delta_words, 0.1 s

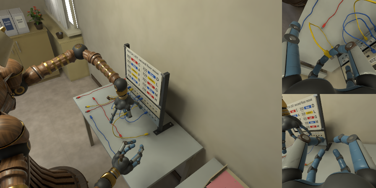R -10 967 653, 58 -1 81, 49 80 -34, 50, tips 0 -34 178, 35 0 179, 0 35 179, -35 0 179. L -87 1014 953, 9 99 7, -50 -2 87, 9, tips 0 14 161, 121 0 175, 0 -15 161, -115 0 177. Base. Camera 2049, 1 65 76, 100 -2 0

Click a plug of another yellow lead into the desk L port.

R left 39 down 16 away 52 ccw 3 tipleft 1 close 1i500500500m500500500r500500500 L right 5 up 3 away 20 tipaway 5 ccw 16 tipright 4 close 9t500493495m500512492r500500500 B500500500
